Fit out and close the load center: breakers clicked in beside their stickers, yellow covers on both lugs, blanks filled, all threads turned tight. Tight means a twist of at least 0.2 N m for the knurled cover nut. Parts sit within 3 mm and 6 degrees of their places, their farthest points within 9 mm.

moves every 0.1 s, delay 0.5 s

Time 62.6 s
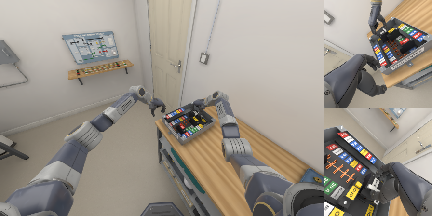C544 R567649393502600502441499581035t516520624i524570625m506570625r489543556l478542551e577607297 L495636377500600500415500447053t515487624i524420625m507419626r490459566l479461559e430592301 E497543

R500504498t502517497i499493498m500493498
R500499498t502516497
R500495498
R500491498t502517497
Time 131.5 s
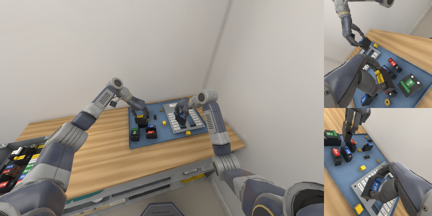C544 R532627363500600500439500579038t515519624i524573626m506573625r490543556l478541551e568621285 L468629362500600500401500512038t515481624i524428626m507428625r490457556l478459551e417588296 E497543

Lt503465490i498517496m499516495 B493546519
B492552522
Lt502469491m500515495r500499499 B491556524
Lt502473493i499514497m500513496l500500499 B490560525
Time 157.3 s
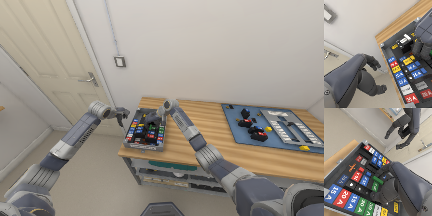C544 R486650356500600501401499515044t514516624i524575626m506576626r490543556l478542551e552617292 L440635358500600500496500400053t515487625i524420626m506419626r490459566l479461559e399607267 E497543

R501489499r500500502l500500502
R502479500499499500500r500500502l501500502
R510470501499495500500r500500502
R519467503499490499500r500500502l501500502
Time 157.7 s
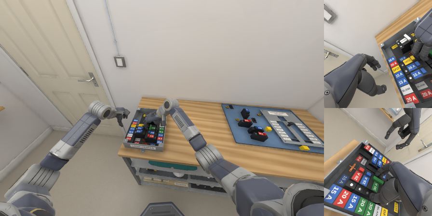C544 R486650356500600501401499515053t515512624i524581626m506581626r490541561l478540555e552617292 L440635358500600500496500400053t515487625i524420626m506419626r490459566l479461559e399607268 E497543

R531478505500484500500r500500502l500500502
R539492506500480500500
R535500505499483500500
R524500504499488500500
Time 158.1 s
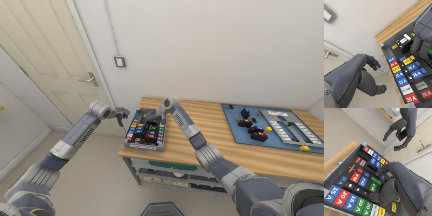C544 R486644357500600500401500513053t515512624i524581626m506581626r490541564l478539557e552615295 L440635358500600500496500400053t515487625i524420626m506419626r490459566l479461559e399607268 E497543

R512500501500494500500
hold
hold
hold
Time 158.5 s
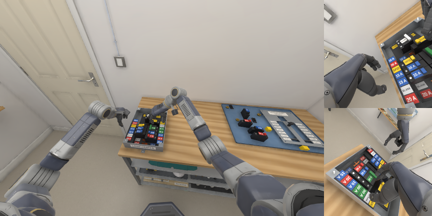C544 R500637359500600500401500489053t515512624i524581626m506581626r490541566l478539559e557608300 L440635358500600500496500400053t515487625i524420626m506419626r490459566l479461559e399607268 E497543

hold
hold
hold
R500500499
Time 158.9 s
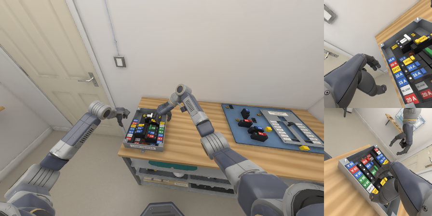C544 R504637360500600500402500482053t515512624i524581626m506581626r490541566l478539560e557607301 L440635358500600500496500400053t515487625i524420626m506419626r490459566l479461559e399607267 E497543

hold
R501500499
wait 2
B501498498
B502491493
B505481484
B507470476
B509461468
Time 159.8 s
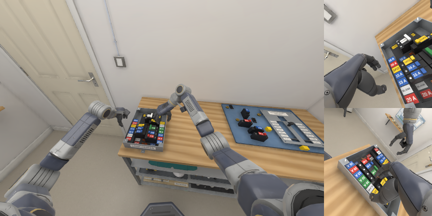C544 R504637360500600500402500482053t515512624i524581626m506581626r490541566l478539560e557607301 L440635358500600500496500400053t515487625i524420626m506419626r490459566l479461559e399607267 E497543

B511453462
B513446456
B513441452
B513437449
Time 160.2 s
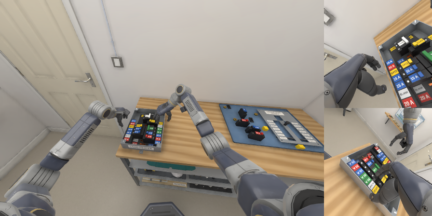C544 R505637361501600500402501482053t515513624i524581626m506581626r490541566l478539560e563607302 L442636358501600500496500400053t515487625i524420626m506419626r490459566l479461559e404607270 E497543

B514435447
B514434446
B514436446
B513438449
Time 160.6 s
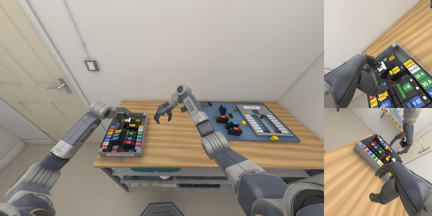C544 R505637360500600500402500482053t515513624i524581626m506581626r490541566l478539560e563607301 L441636358500600500496500400053t515487625i524420626m506419626r490459566l479461559e404607270 E497543

L499499498500500500500 B513442453
B512448458
B510456463
B508464470
